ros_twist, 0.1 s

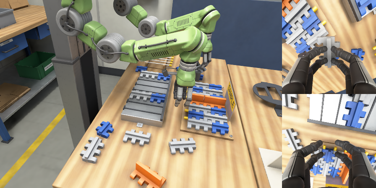R 461 -223 947, -2 0 -100, -19 98 0, 31, tips 19 -24 146, 18 24 146, -18 24 146, -18 -24 146. L 533 95 956, 1 0 -100, -80 60 -1, 7, tips 19 11 146, 18 -12 145, -18 -10 145, -18 13 145. Base. Camera 437 -896 1434, -17 80 -58, 97 23 3

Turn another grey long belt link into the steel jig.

right_twist: {linear: {x: 0.059, y: -0.251, z: 0.005}, angular: {x: 0.02, y: 0.00, z: 0.27}}
right_gripper: {position: 0.032}
right_thumb: {thumb_x: 0.000, thumb_y: 0.000, thumb_z: 0.000}
right_index: {index_x: 0.000, index_y: 0.000, index_z: 0.000}
right_middle: {middle_x: 0.000, middle_y: 0.000, middle_z: 0.000}
right_ring: {ring_x: 0.000, ring_y: 0.000, ring_z: 0.000}
left_twist: {linear: {x: -0.239, y: -0.138, z: 0.000}, angular: {x: 0.00, y: 0.01, z: -1.15}}
left_gripper: {position: 0.000}
left_thumb: {thumb_x: 0.000, thumb_y: 0.000, thumb_z: 0.000}
left_index: {index_x: 0.000, index_y: 0.000, index_z: 0.000}
left_middle: {middle_x: 0.000, middle_y: 0.000, middle_z: 0.000}
left_ring: {ring_x: 0.000, ring_y: 0.000, ring_z: 0.000}
cmd_vel: {linear: {x: 0.000, y: 0.000}, angular: {z: 0.00}}
